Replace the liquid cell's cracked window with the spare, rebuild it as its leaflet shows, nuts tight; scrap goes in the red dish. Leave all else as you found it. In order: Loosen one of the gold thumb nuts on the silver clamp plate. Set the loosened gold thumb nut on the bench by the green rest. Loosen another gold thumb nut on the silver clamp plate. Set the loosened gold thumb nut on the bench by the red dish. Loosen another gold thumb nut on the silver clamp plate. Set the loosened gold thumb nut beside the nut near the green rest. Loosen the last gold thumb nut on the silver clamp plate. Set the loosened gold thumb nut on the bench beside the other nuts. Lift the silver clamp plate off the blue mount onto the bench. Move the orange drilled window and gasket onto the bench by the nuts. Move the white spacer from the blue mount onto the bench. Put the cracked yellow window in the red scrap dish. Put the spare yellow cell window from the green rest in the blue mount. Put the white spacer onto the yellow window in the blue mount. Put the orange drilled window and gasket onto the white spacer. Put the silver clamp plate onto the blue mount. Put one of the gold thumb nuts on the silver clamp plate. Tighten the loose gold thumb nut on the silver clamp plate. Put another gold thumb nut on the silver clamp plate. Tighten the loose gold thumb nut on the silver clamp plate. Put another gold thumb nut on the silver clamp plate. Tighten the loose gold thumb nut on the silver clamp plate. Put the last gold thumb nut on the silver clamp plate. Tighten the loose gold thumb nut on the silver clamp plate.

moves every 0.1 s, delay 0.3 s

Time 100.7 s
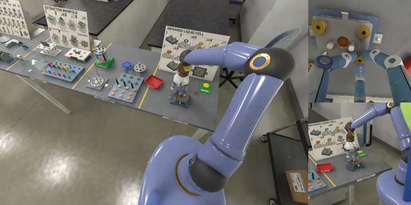C558 R542658373500600500425500566014t500486646i512506646m486509647e574555311

R500499500500467500500
R500499500501460500500i490495495m511492494
R500500500501459500500t500509496i489495494m512492493
R500500500500459500500t500511495i487494493m514491492e514511502
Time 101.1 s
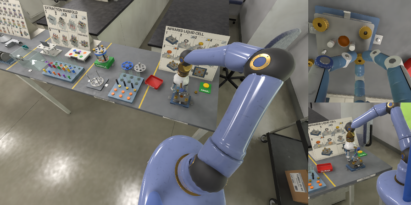C558 R542658373500600500418500557014t500486646i512507646m486508647e575555311

R500499500500462500500
R500498500500477500500
R499496499
R499494500t500509496i489495494m512492494
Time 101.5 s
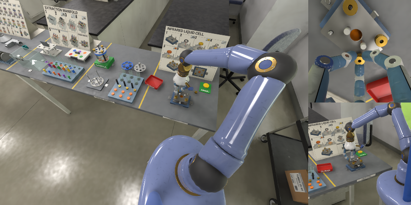C558 R542658373500600500400500498013t500486646i512506646m486508647e580559311

R500493500t500508496i490496495m511493494
R500495499500500500500t500509495i489495494m512492493
Rt500508497i491496496m510493495
R500500500
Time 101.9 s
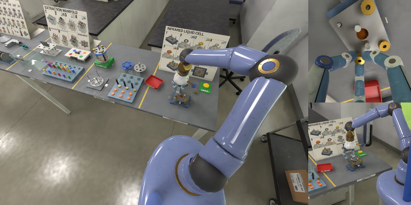C558 R542657373500600500402500478013t500486646i512506646m486508647e581560311

hold
R500499501500503500500i490496495
R499493504500515500500
R497488508500530500500
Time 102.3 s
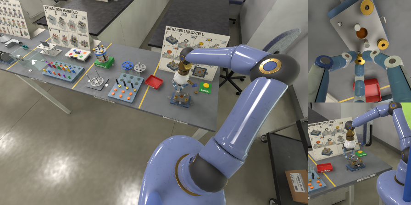C558 R542655373500600500402500478014t500486647i512506646m486508647e581559311

R495491512500542500500t500508496m511492494e485495504
R494497514500549500500t500509495i488494493m512491493e484498508
R494499515499551500500t500510495i487494493m514490492e481499509
R494499515500551500500t500511495e480499509
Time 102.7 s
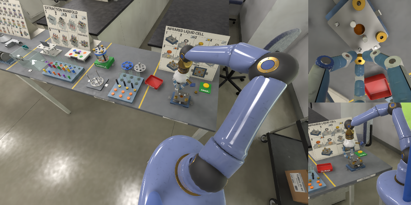C558 R542653375500600500400500502014t500486647i512507646m486508647e578557311

R494500515500551499500i487493493m515490492e481500508
R494500514500552499500e481501508
R494500514500552500500
R494500514500551500500
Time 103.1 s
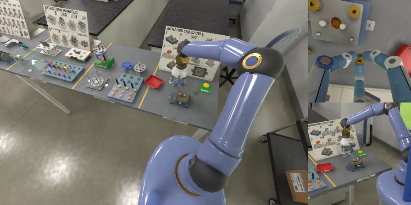C558 R539652382500600500429500571013t500486646i512507646m485508647e571557314

R494500515500552499500
R494502515500551499500
R495512513500546500500
R496525510500538500500e491514513
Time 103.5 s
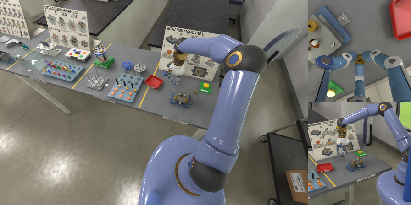C558 R536652388500600500501500600013t500486647i512506646m486508647e562558318

R498535505500522500500
R500538501
R500529499
R500516500
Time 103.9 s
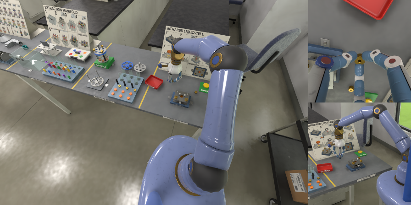C558 R534657394500600499565501576013t500486647i512506646m486508647e555562323

R500507500501500499500t500509495i489495494m513492493
Rt500507496i491496495m510493494
Rt500508496i490496495m511493494
Rt500509496i489495494m512492493
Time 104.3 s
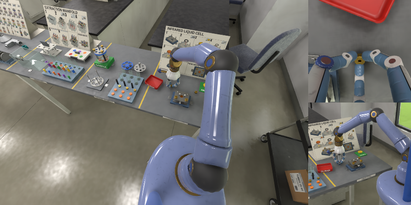C558 R534670394500600499569501572013t500486647i512506646m486508647e555568327

Rt500508497i491496496m510494495
Rt500503499i497499499m503498499
Rt500499500i501500500m499500500
Rt500499500i501501500m499501500
Rt500498500i502501500m499501500
Rt500498500i502501500m498501500
Rt500496500i503502500m497502500
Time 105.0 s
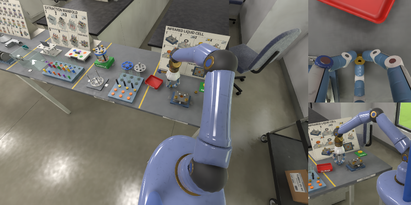C558 R534670394501600500570499572015t500485647i513507646m485508647e554568327

hold
Ri502502500m499501500
Ri502501500
R500499499i501501500
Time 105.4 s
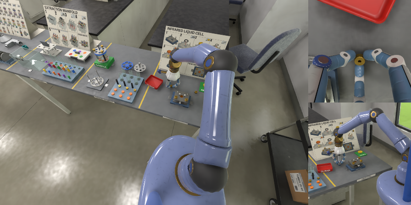C558 R534671394500600500570499572020t500482647i515508646m483509647e554568327

R500496499
R500491500500500501500
R500486500
R501483500
R501489500
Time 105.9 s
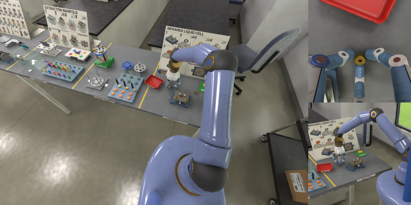C558 R534670394500600500570500572025t500480647i517510646m482510647e554567327

R500496500
hold
hold
R501481499500502500500t500504499i498499500m503498499
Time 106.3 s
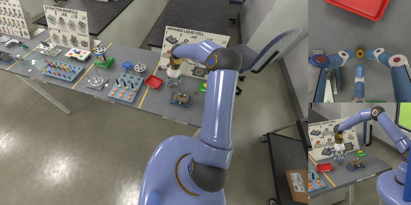C558 R534664394500600500570500572025t500480647i517510646m482510647e555564325

R501465497500507500500t500506499i496498500m505497499
R502469485499526499500t500505500m505497500
R504483473499546499500t500504500i496498500m504498500e495473478
R504492468499555500500t500504500i496497500m504498500
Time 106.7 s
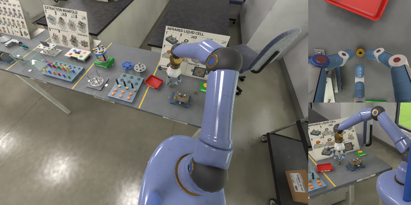C558 R534661394500600500570500571024t500481647i517510646m482510647e555563323

R505497468499556500500i496497500m504498500
R505499468499556499500t500503499i496497498m505497498
R505500468499557499500t500511494i486492491m515491491
R505499468499557500500t500502499i496498498m504498498
